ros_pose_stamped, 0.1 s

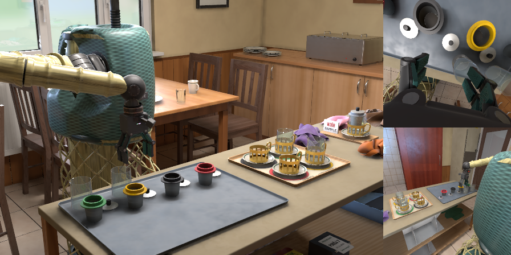R 519 -331 133, 0 1 -100, -17 -99 -1, 86. Base. Camera 1636 -1311 669, -63 72 -29, 75 66 -1
pose: {position: {x: 0.5185, y: -0.3306, z: 0.1328}, orientation: {x: -0.996, y: 0.085, z: -0.001, w: 0.006}}
gripper: {position: 0.0860}
base: {forward: 0.0000, left: 0.0000, turn_left: 0.000}

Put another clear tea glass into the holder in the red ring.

pose: {position: {x: 0.5070, y: -0.3721, z: 0.1260}, orientation: {x: -0.996, y: 0.086, z: 0.001, w: 0.000}}
